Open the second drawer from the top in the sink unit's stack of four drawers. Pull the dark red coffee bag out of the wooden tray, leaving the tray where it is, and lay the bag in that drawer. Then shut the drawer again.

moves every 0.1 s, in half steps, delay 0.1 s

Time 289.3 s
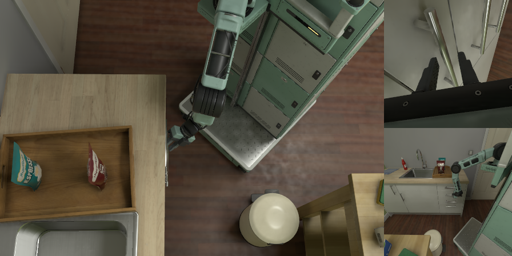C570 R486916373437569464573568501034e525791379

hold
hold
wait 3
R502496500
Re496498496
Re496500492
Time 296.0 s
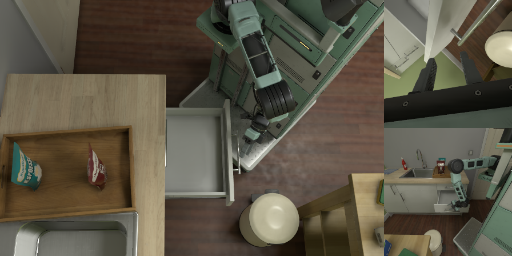C570 R569892359468567433554571546041e575774372

R483448466500460506500
R479446465500460508500
R479446467500462510500
R477442467500462512500e470440503
R473438467498462512500
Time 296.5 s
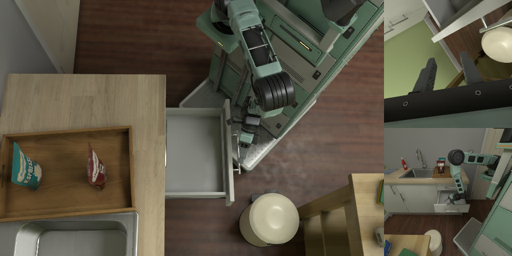C570 R564879350489566426530573561041e570759372

R467436467498462512500
R465432467496464514500
R459428467494464516500
R457424469494464518500
R451420469493466520500
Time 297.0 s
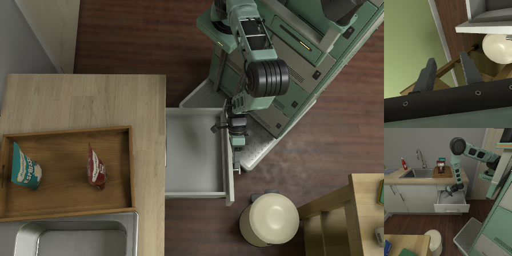C570 R555862342506563423500577563041e562742375

R445416471491468522500
R441416472489468522500
R435416476489470522500
R431414478489470524500
R427414478489472526500
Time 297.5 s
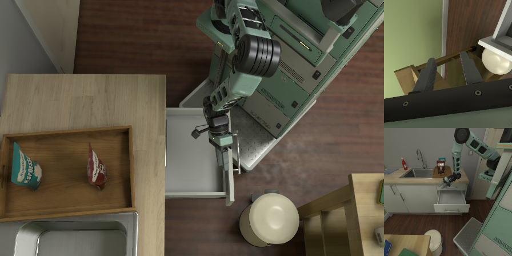C570 R540840334516559421468579552041e551724382

R422416480489474526500
R418418484491474526500
R416424488491476526500
R412426490491476528500
R410428492493478528500
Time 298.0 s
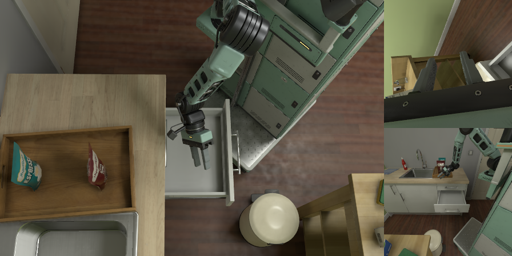C570 R519820330521557421440572535041e541711392

R408432496495480528500
R406434496495480528500
R404440497495480528500
R402442499497482528500
R398446503499482528500
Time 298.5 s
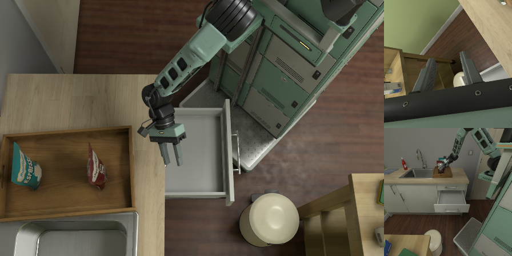C570 R494804328522559422419555519041e532705399

R398448503501482528500
R394452505501484528500
R396456505501484530500
R394458507503486530500
R392460509503486530500
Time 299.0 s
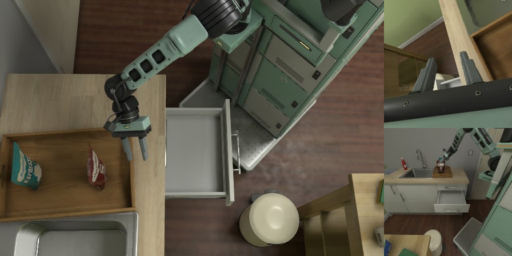C570 R467791329518565426405532505041e523706401

R392464511505486528500
R390466511505488528500e454534489
R394468511505488528500
R408474512505490526500
R430482510503494520500
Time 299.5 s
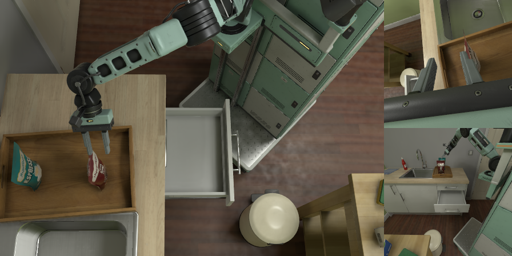C570 R438783331509571431400508495041e511713399

R458488505502496512500
R482494504502498506500
hold
hold
hold
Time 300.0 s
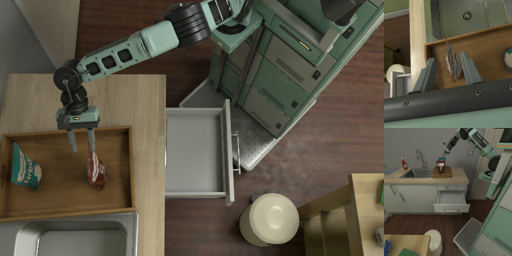C570 R430781332505573432400500492041e506716399

hold
R504496500
R504496498
hold
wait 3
R504512496
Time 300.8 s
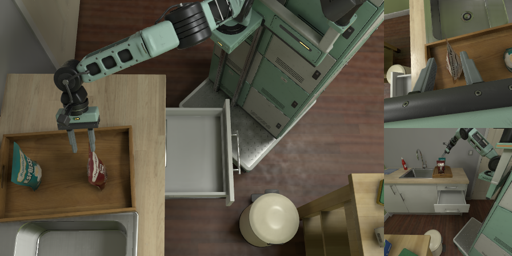C570 R431781332505573432400500492041e506716399

R506528488
R508542482
R509546480
R507548480
R508548482500498500500
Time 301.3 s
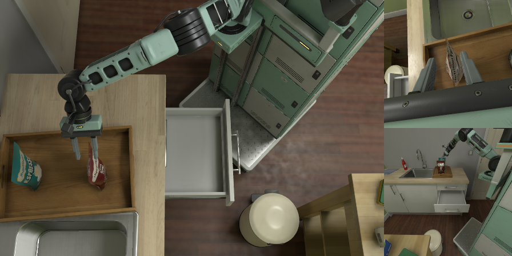C570 R432790328505573432400500492041e505720396

R506538484
R504528488
R504514494
hold
hold
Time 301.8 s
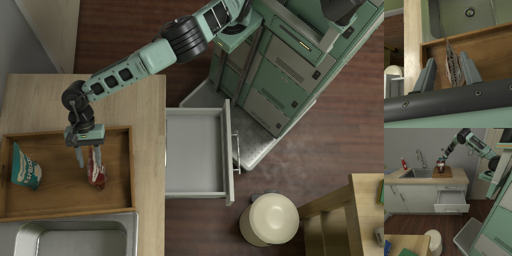C570 R433798325506573432400500492041e504725393

hold
R502498500500500502460
R502498500500500502460
R502498500500500500460
hold
R502498502500500500473
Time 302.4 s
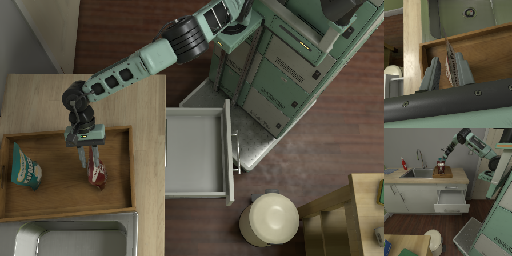C570 R433798325506573432400500492012e504725393

hold
R504488502
R502470500
R502446500
R502424500
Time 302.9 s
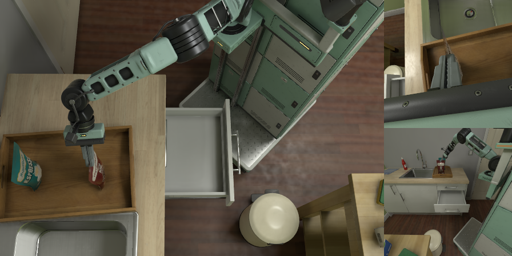C570 R433795325506574433400500492002e504724394

R502420502498500500500
R502436502
R502460502
R502482502
hold
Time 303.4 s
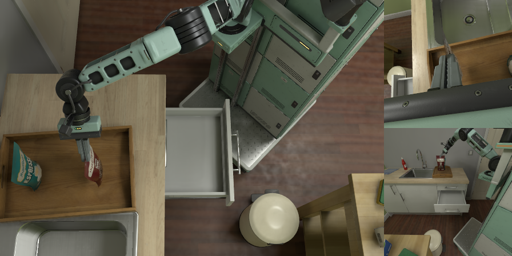C570 R433781325506573432400500491002e506719397

R502496500
hold
R504494502
R516488504498502494500
R532482505494506484500
R550480507493510474500
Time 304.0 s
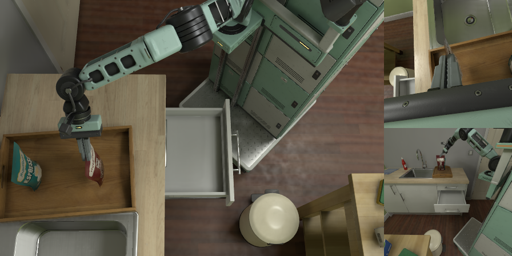C570 R434780325507572431400503492002e507718397

R562484510493512470500
R572496512493514466500
R576512512491516464500
R578530516493518464500
R580546516493518466500
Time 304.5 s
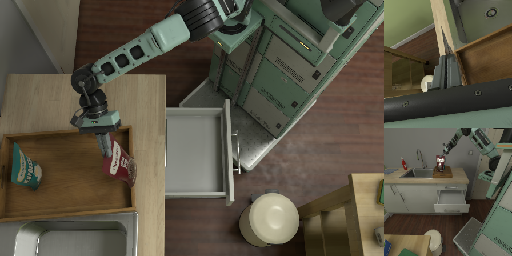C570 R450780328518563425405532504002e512710401

R580560518495518468500e524492497
R579572520497520468500
R579580520499518470500
R578584520499518472500
R576584520499518474500
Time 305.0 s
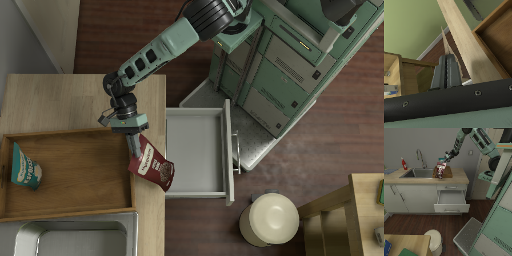C570 R470798332521555419419556517002e518708401

R575584522499518476500
R575584524501516478500
R575584526501516478500
R575584528503518480500
R573582532502520482500e511546458
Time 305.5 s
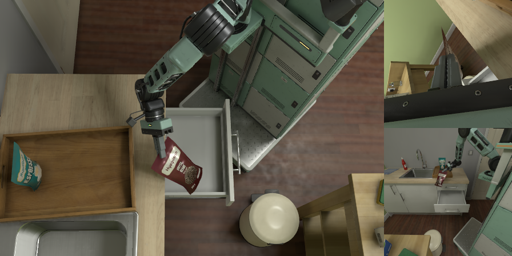C570 R489820338517551416435571529002e519714394

R571582536502524484500
R565582540502528484500
R559582544504532486500
R549578547504534488500
R539572547504536492500
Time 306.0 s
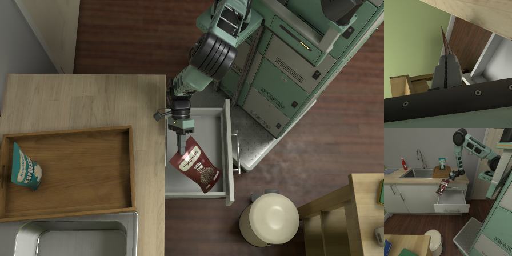C570 R505842347501552415454576546002e523728383

R527566549502538494500
R519562549502538496500
R513562548502538496500
R507566546502538496500
R505572546502538496500
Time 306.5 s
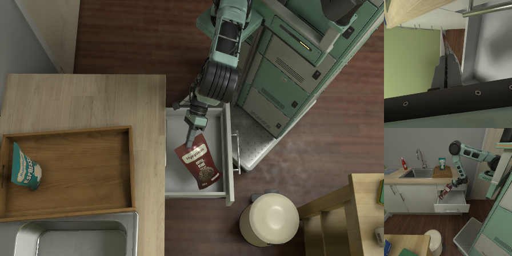C570 R510859360474555420475576560002e528747374

R503582544502536498500
R503588540502532498500
R501578528502520498500
R500560516500510498500e492564498
R500546508
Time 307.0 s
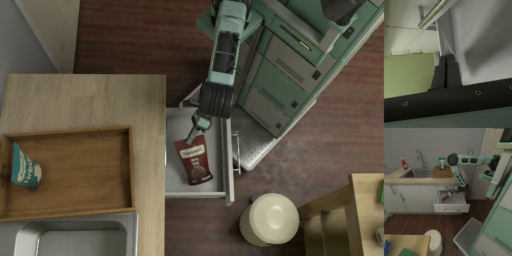C570 R510880369455557432492574567002e529770369

R502536504498504500500
R502518502
hold
hold
hold
